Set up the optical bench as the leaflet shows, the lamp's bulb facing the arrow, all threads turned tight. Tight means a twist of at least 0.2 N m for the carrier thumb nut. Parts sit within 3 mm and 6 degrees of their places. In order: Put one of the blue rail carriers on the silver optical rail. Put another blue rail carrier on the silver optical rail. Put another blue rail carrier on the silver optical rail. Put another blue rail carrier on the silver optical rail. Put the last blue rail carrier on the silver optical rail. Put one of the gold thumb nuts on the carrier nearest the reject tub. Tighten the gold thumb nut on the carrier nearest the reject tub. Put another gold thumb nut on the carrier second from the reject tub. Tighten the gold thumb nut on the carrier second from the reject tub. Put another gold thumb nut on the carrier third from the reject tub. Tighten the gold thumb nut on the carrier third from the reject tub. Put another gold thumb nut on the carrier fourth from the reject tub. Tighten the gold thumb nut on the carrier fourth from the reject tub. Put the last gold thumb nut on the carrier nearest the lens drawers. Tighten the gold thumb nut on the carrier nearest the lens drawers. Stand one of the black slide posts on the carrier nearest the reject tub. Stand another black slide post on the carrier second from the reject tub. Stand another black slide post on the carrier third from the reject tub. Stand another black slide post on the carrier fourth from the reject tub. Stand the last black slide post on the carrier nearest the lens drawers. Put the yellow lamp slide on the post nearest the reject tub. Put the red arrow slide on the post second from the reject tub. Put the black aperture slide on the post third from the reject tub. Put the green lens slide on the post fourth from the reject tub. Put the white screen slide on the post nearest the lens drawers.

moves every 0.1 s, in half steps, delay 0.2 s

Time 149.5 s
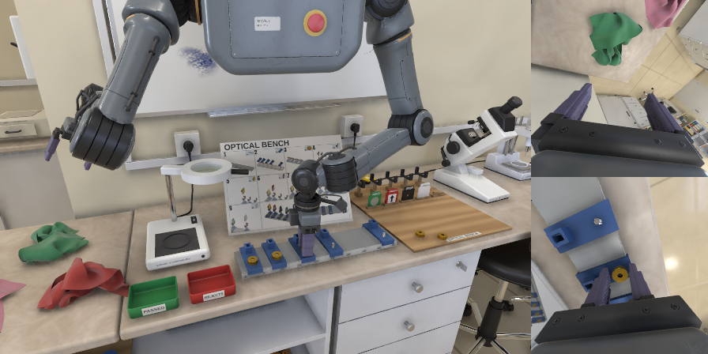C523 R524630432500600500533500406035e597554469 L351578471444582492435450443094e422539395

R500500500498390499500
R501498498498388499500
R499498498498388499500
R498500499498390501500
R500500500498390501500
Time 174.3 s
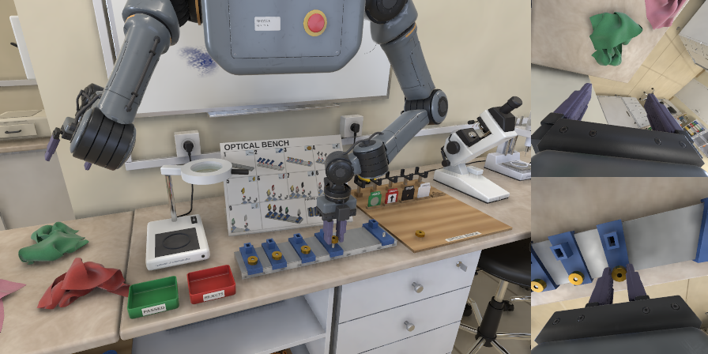C523 R544627438500600500596500527026e613543479 L351578471444582492435450443094e422539395

R500512500
hold
hold
hold
R500504500500530500500
R500504500500564500500
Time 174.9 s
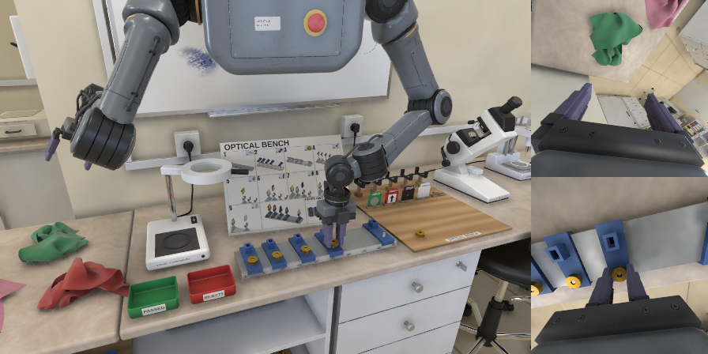C523 R544629438500600500596500527026e614543478 L351578471444582492435450443094e422539395

R500504500500588500500
R500504500500602500500
R500504500500610500500
R500504500500610500500
R500504500500610500500
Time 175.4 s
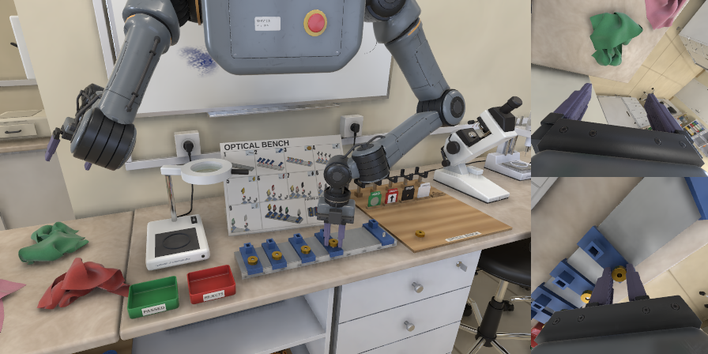C523 R544629438500600500590500456026e618541463 L351578471444582492435450443094e422539395

R500504500500612500500
R500502500500612500500
R500502500500610500500
R500502500500610500500
R500502500498610499500
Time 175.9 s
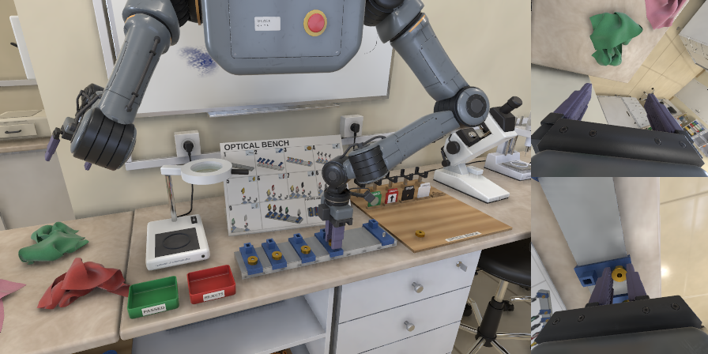C523 R544629438500600500507500400026e620538445 L351578471444582492435450443094e422539395

R500502500500610500500
R500502500500610500500
R500502500500612500500
R500502500500610500500
R500502500500610500500
